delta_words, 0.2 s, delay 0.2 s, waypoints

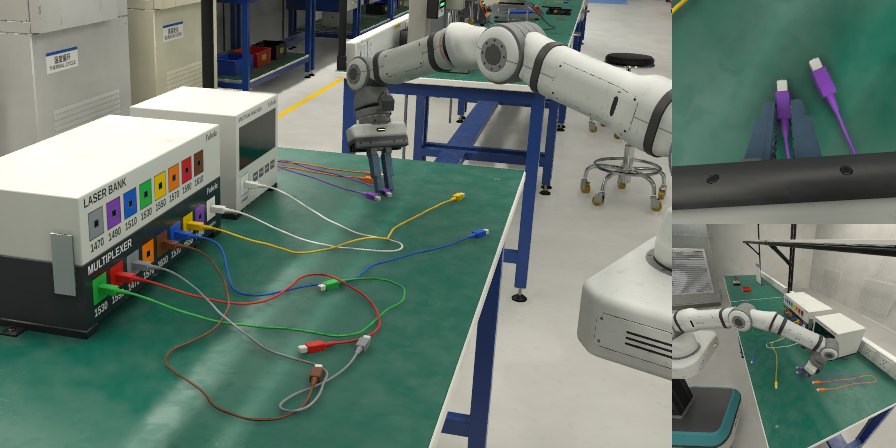R 107 505 1743, 15 90 -41, -93 0 -36, 11. Base. Camera 521, 1 32 95, 100 -3 0

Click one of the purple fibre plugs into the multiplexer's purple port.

R left 3 up 24 near 6 cw 4 close 11
